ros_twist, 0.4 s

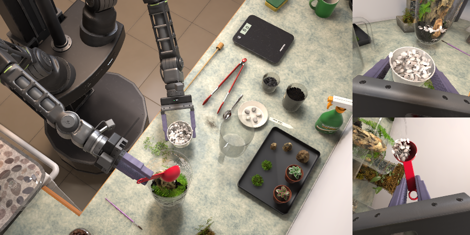R 692 -342 1251, 97 5 -25, 18 54 82, 21. L 644 -96 992, 60 -69 -41, -78 -62 -9, 87. Camera 959 -575 2375, -24 35 -91, 83 56 -1

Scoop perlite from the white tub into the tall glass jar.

right_twist: {linear: {x: -0.009, y: 0.013, z: 0.005}, angular: {x: -0.29, y: -0.19, z: 0.07}}
right_gripper: {position: 0.000}
left_twist: {linear: {x: 0.000, y: 0.000, z: 0.000}, angular: {x: 0.00, y: 0.00, z: 0.00}}
left_gripper: {position: 0.078}
